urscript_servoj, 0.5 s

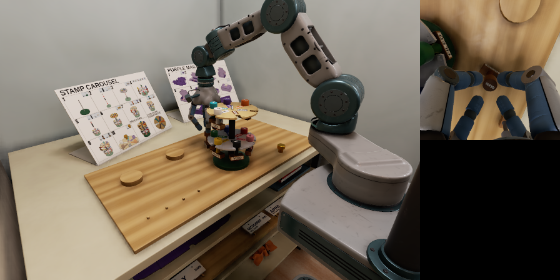R joints 31 -49 32 89 0 59 47, 614 43 101, 0 0 -100, 87 -49 0, 38, tips 0 -29 158, 28 0 157, 0 29 158, -28 0 157. Torso joints 585. Base. Camera -85 543 452, 73 -53 -43, -60 -80 -2
servoj([0.5462, -0.8509, 0.5568, 1.5581, 0.0039, 1.0285, 0.8149])
rq_move(194)
set_thumb([0.000, -0.029, 0.158])
set_index([0.028, 0.000, 0.157])
set_middle([0.000, 0.029, 0.158])
set_ring([-0.028, 0.000, 0.157])
set_torso([0.585])
set_base([0.000, 0.000, 0.0000])

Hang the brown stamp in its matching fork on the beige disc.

servoj([0.5442, -0.8485, 0.5939, 1.5787, 0.0037, 0.9700, 0.8486])
set_ring([-0.029, 0.000, 0.157])
set_base([0.000, 0.000, 0.0001])
